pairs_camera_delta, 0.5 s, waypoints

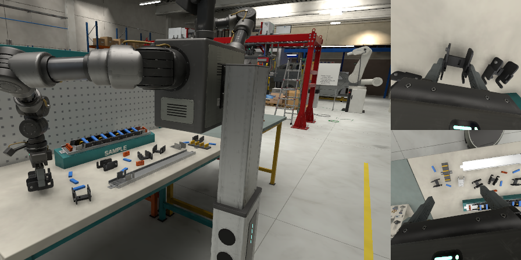R 14 -306 1424, -4 97 23, -47 19 -86, 110. L -590 191 935, -4 97 23, -62 -21 76, 57. Base. Camera 476, 4 -97 -23

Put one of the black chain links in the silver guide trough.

R: position x=+1 y=+0 z=+0 | L: position x=+97 y=-43 z=+38 rotation rx=+0.2 ry=-5.5 rz=-1.7 grip=-9
